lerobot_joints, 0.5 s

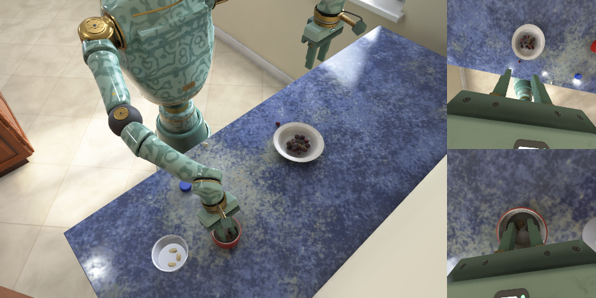R joints 81 22 -83 42 89 -70 44, 703 -267 944, 39 -2 -92, -4 -100 0, 25. L joints 122 18 -100 52 159 -131 82, 572 176 1263, 0 0 -100, 0 -100 0, 42. Torso joints 378. Camera 957 -469 1821, -46 36 -81, 64 77 -2
{"right_j1.pos": 80.5, "right_j2.pos": 22.0, "right_j3.pos": -82.7, "right_j4.pos": 41.5, "right_j5.pos": 89.3, "right_j6.pos": -70.2, "right_j7.pos": 44.3, "right_grip.pos": 23, "left_j1.pos": 121.9, "left_j2.pos": 17.9, "left_j3.pos": -100.1, "left_j4.pos": 52.0, "left_j5.pos": 158.9, "left_j6.pos": -131.2, "left_j7.pos": 82.4, "left_grip.pos": 38, "t1.pos": 377.8}

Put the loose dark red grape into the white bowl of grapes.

{"right_j1.pos": 87.0, "right_j2.pos": 33.6, "right_j3.pos": -87.1, "right_j4.pos": 68.6, "right_j5.pos": 92.1, "right_j6.pos": -80.3, "right_j7.pos": 63.5, "right_grip.pos": 43, "left_j1.pos": 116.1, "left_j2.pos": 26.8, "left_j3.pos": -99.2, "left_j4.pos": 72.1, "left_j5.pos": 147.5, "left_j6.pos": -118.2, "left_j7.pos": 85.3, "left_grip.pos": 31, "t1.pos": 376.2}
